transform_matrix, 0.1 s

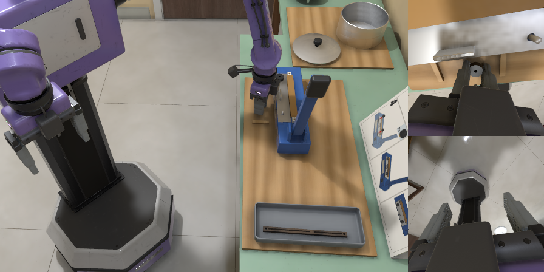R 395 -153 371, 0 0 -100, 0 -100 0, 94. L 380 437 29, 0 0 -100, 43 -90 0, 23. Base. Camera 916 -250 957, -48 41 -78, 67 74 -3
right matrix: 1.000 0.000 0.000 0.395 0.000 -1.000 0.000 -0.153 0.000 0.000 -1.000 0.371; gripper: 0.094
left matrix: 0.902 0.431 0.000 0.380 0.431 -0.902 0.001 0.437 0.001 -0.001 -1.000 0.029; gripper: 0.023
base: 0.000 0.000 0.000

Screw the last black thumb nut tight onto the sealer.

right matrix: 1.000 0.000 0.001 0.395 0.000 -1.000 0.001 -0.153 0.001 -0.001 -1.000 0.371
left matrix: 0.902 0.431 0.000 0.381 0.431 -0.902 0.002 0.438 0.001 -0.001 -1.000 0.032; gripper: 0.000
